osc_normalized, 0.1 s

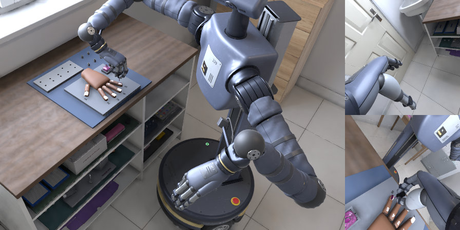R 419 -244 88, -5 9 -99, -86 50 9, 6, tips 14 36 125, 24 56 125, 7 57 126, -10 43 56, -22 42 51. L 351 458 232, 0 0 -100, -100 0 0, 96, tips 15 12 123, 21 -106 124, 4 -106 125, -13 -107 122, -28 -104 102. Base. Camera 622 866 1032, -27 -63 -73, -95 31 8

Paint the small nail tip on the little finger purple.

[0.000, 0.000, 0.000, 0.000, 0.000, 0.000, 1.00, 0.000, 0.000, 0.000, 0.000, 0.000, 0.000, 0.000, 0.000, 0.000, 0.000, 0.000, 0.000, 0.000, 0.000, 0.000, 0.000, 0.000, 0.000, 0.000, 0.000, 0.000, -1.00, 0.000, 0.000, 0.000, 0.000, 0.000, 0.000, 0.000, 0.000, 0.000, 0.000, 0.000, 0.000, 0.000, 0.000, 0.000, 0.000, 0.000, 0.000]
